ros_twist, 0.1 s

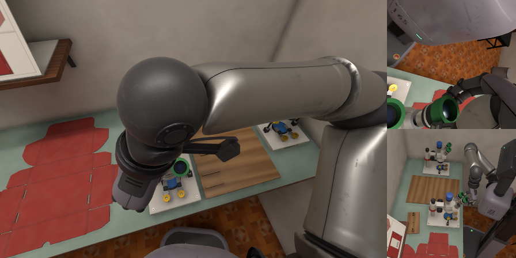R 216 94 300, 49 19 -85, -84 36 -40, 30, tips 12 17 105, 21 59 106, 4 58 105, -8 36 46. Base. Camera 123 5 588, 59 5 -81, 8 -100 0

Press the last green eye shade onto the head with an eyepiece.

twist: {linear: {x: 0.012, y: 0.014, z: -0.031}, angular: {x: 0.05, y: 0.06, z: 0.01}}
gripper: {position: 0.014}
thumb: {thumb_x: 0.000, thumb_y: 0.000, thumb_z: 0.000}
index: {index_x: 0.000, index_y: 0.000, index_z: 0.000}
middle: {middle_x: 0.000, middle_y: 0.000, middle_z: 0.000}
ring: {ring_x: 0.000, ring_y: 0.000, ring_z: 0.000}
cmd_vel: {linear: {x: 0.000, y: 0.000}, angular: {z: 0.00}}
